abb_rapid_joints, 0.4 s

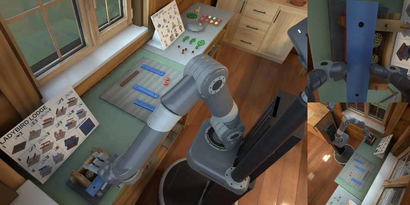R joints -47 25 15 117 -71 44 97, 438 411 129, 51 0 -86, 86 0 51, 34, tips 0 -30 158, 30 96 176, 0 28 160, -30 96 176. Torso joints 729. Base. Camera 104 614 1025, 31 -58 -75, -85 -52 4
MoveAbsJ [-47.0,25.5,15.1,116.6,-71.3,44.4,96.8], vmax, fine, tool0;
g_MoveTo 34.5;
Set_thumb [0.0,-30.1,158.1];
Set_index [30.3,95.5,175.8];
Set_middle [0.0,27.6,160.1];
Set_ring [-30.3,95.8,176.3];
Set_torso [728.8];
Set_base [0.0,0.0,0.0];

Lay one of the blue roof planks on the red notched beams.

MoveAbsJ [-47.7,27.0,13.6,116.8,-74.5,42.6,100.3], vmax, fine, tool0;
g_MoveTo 19.6;
Set_thumb [0.0,-23.7,155.5];
Set_index [30.3,95.9,175.6];
Set_middle [0.0,18.1,156.5];
Set_ring [-30.3,95.7,176.4];
